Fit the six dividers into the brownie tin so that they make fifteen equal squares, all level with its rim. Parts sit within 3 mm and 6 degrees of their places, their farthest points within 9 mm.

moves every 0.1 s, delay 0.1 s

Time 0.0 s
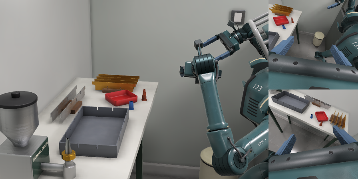C520 R588612687412546486466462586110e683636728 L559606581510544589599505486110e572647498

hold
B503500504
B513499515
B526498530
B538498544
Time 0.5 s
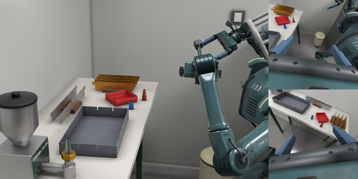C520 R580612685413545482463462585110e673636731 L556606578506544589599505490110e571647496

B548498556
B557498565
B563497572
B565498575
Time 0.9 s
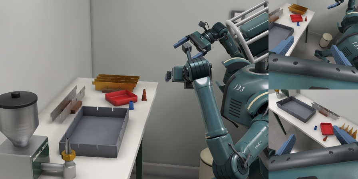C520 R543613674418546466448462577110e627636736 L539606565490544589600505509110e569647486

B564498575
B561499572
B556498565
B547498555
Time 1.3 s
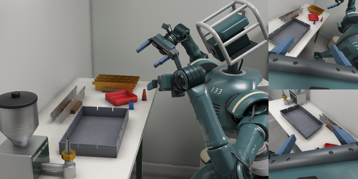C520 R504613653427546450433462564110e573636731 L523606545472544585596505529110e569647475

B537498544
B525499530
B512499515
hold
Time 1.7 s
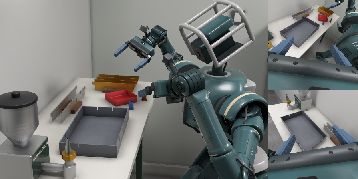C520 R488613641432546443427462557110e550636725 L518606535464544582592504538110e570647470

hold
hold
hold
hold
R496503502501499499460
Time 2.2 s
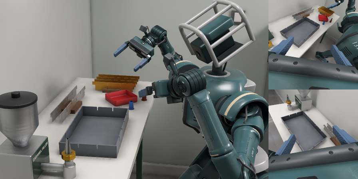C520 R489612641432546443427462557110e550636725 L518606536464544582592505538110e571647470

R490507504501498497460
R480513508502496495460
R471519512503495493460
R463525515505493491460
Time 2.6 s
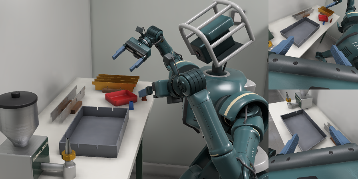C520 R483616644437551442423465553082e550635725 L518606536464544582592505538110e571647470

R459528517505492490460
R457529518505492489460
R457529518506492489462
R457529518506492489500
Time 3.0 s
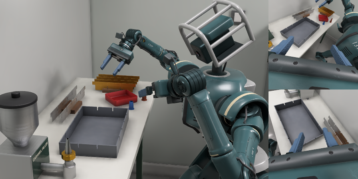C520 R466628651452563439413474542046e540632724 L518606536464544582592505538110e571647470

R456529519506492489500
R456529519505492490500
R457528518505492490500
R459527518506492490500
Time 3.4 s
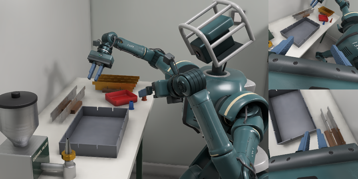C520 R447640658471574440405485528022e523631720 L518606536464544582592505538110e571647470

R461525517505492490500
R466522515504494491500
R473517511504495493500
R482511508503497496500
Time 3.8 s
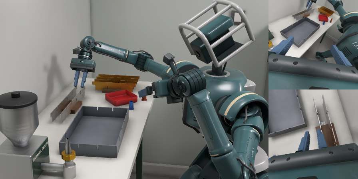C520 R432651665488581443402498518022e506633711 L518606536464544582592505538110e571647470

R489506505502499498500
R495502502
R498500500
hold
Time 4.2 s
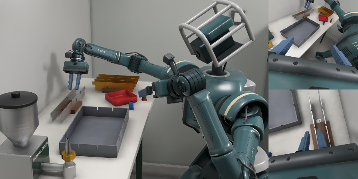C520 R428653667491583445401500516022e503633708 L518606536464544582592505538110e571647470

hold
hold
hold
R500499501
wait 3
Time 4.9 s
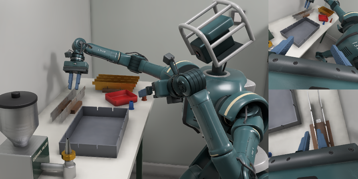C520 R428653667491583445401500516022e503633708 L518606536464544582592505538110e571647470

R500505500
R499511501
R499521502
R498528503
R499530502
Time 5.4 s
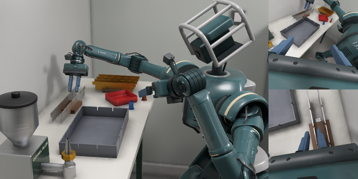C520 R427661668491583445401500516022e504634709 L518606536464544582592505538110e571647470

R500526500
R500519500
R500512500
hold
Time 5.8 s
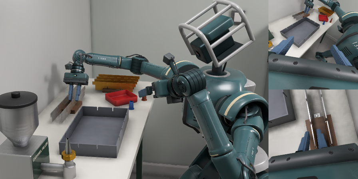C520 R427669668491583445401500516022e506636710 L518606536464544582592505538110e571647470

hold
hold
R500500500501500500478
hold
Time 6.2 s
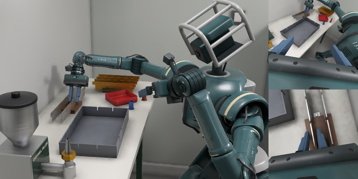C520 R427670668491583445401500516022e506636710 L518606536464544582592505538110e571647470

hold
hold
hold
hold
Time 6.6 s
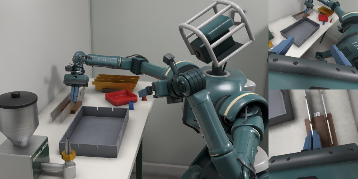C520 R427670668491583445401500516002e506636710 L518606536464544582592505538110e571647470

R500497500
R500492500
R500483500
R501472499
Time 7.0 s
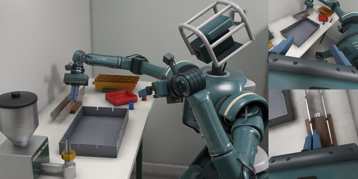C520 R427666668491583445401500516002e505635710 L518606536464544582592505538110e571647470

R505464492
R512461481
R519467469500499500500e502493501
R524478461500498500500e504495502
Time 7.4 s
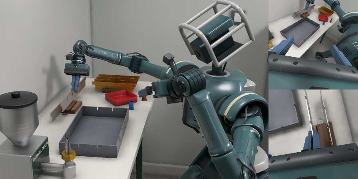C520 R432652661491583446401500516002e505633710 L518606536464544582592505538110e571647470

R527488457e505497502
R528495456e504499502
R529498455500499500500e501499501
R529499454500498500500
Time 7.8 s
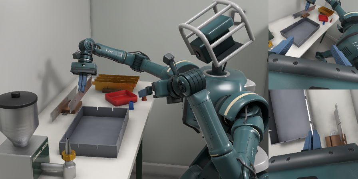C520 R443649642492584446401499514002e506632711 L518606536464544582592505538110e571647470

R529499454
R528500454500498499500
R528500454
R528501455
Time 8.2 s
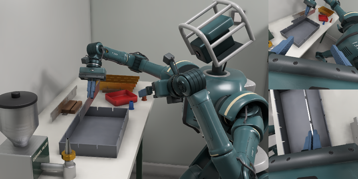C520 R456649623494584446401500512002e502632707 L518606536464544582592505538110e571647470

R527501456500499500500
R526502459500498500500e483497484
R523504463e484497483
R519506470e487498486
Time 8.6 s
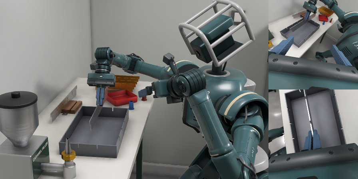C520 R467650606494584446401500510002e495631701 L518606535464544582592505538110e571647470

R513507479
R507505489
R503505496
R501503499
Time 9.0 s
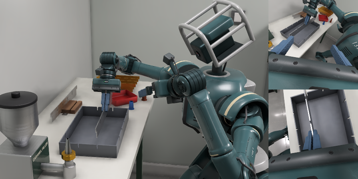C520 R471652600495584446401500510002e492632698 L518606536464544582592505538110e571647470

hold
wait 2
R500500500
R500503499
R501505499
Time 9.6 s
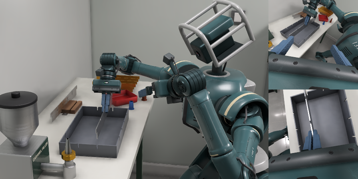C520 R471653599495584446400500510002e492632698 L518606536464544582592505538110e571647470

R501506499
R501505499
R500505499500501500500
R500505499
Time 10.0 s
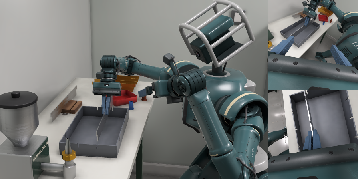C520 R471656599494584446401500510002e492633698 L518606536464544582592505538110e571647470

R500506500
R500506500
R500505500
R501505500
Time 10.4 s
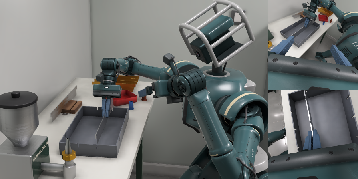C520 R471658599494584446401500511002e493634699 L518606536464544582592505538110e571647470

R500506500
R500506500
R500506500
R500505500
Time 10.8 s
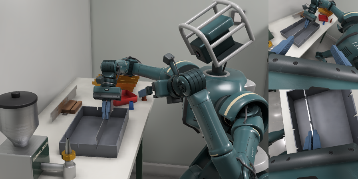C520 R471661599494584446401500511002e493634699 L518606536464544582592505538110e571647470

R500505499
R500504498
R500504498
R500505499
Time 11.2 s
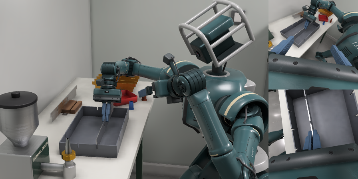C520 R471663598494584446401500511002e493635699 L518606536464544582592505538110e571647470

R500506500
R500505501499500500500
R500505501498500500500
R500505501498500500500
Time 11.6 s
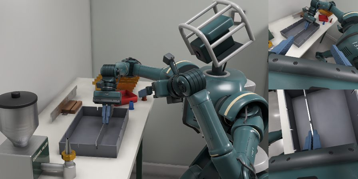C520 R471665598494583445401500511002e494636700 L518606536464544582592505538110e571647470

R500505501
R500505501
R500506500
R500506500
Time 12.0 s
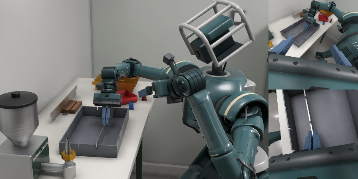C520 R471668599494583444401500511002e495637701 L518606536464544582592505538110e571647470

R500506500
R500505500
R500504500
hold
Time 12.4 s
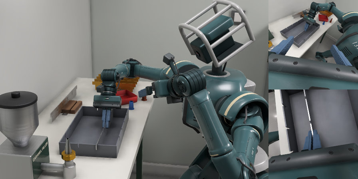C520 R471670599494583444401500511002e495637701 L518606536464544582592505538110e571647470

hold
R500500500499500500520
hold
hold
